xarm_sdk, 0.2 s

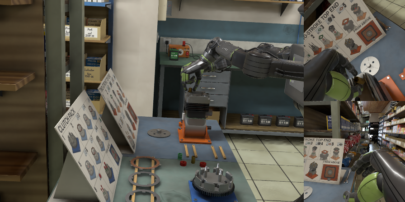R 540 -321 215, 48 62 -62, 86 -17 49, 47, tips 15 16 124, 21 78 126, 4 78 126, -13 78 122, -28 80 109. L 560 -34 224, -1 0 -100, -100 2 1, 10, tips 15 -29 124, 15 -65 126, 6 -43 74, -10 -40 66, -21 -39 59. Base. Camera 733 1591 611, 0 -96 -27, -100 -1 5
right.set_servo_cartesian([539.6, -321.0, 214.7, 141.8, -37.6, 104.7])
right.set_gripper_position(414)
right.move_thumb(14.7, 16.1, 124.4)
right.move_index(20.7, 77.5, 125.5)
right.move_middle(3.8, 78.1, 125.7)
right.move_ring(-12.7, 78.2, 122.0)
right.move_little(-27.7, 79.8, 109.0)
left.set_servo_cartesian([559.7, -34.4, 223.9, 179.6, 0.0, -91.1])
left.set_gripper_position(87)
left.move_thumb(14.7, -29.2, 124.0)
left.move_index(15.4, -64.9, 125.6)
left.move_middle(6.3, -43.2, 73.9)
left.move_ring(-9.7, -40.4, 66.0)
left.move_little(-21.4, -39.3, 59.2)
base.move(0.0, 0.0, 0.0)

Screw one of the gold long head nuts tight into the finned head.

right.set_servo_cartesian([539.5, -321.9, 214.5, 141.8, -37.6, 104.7])
right.set_gripper_position(415)
right.move_thumb(14.8, 16.2, 124.4)
right.move_index(20.7, 77.3, 125.5)
right.move_middle(3.7, 78.0, 125.7)
right.move_ring(-12.7, 78.3, 121.9)
right.move_little(-27.7, 80.0, 109.0)
left.set_servo_cartesian([558.9, -35.9, 224.5, 179.4, 0.4, -71.2])
left.set_gripper_position(28)
left.move_thumb(14.7, -33.1, 124.9)
left.move_index(15.4, -59.1, 125.6)
left.move_middle(6.3, -43.3, 74.1)
left.move_little(-21.6, -39.8, 58.7)
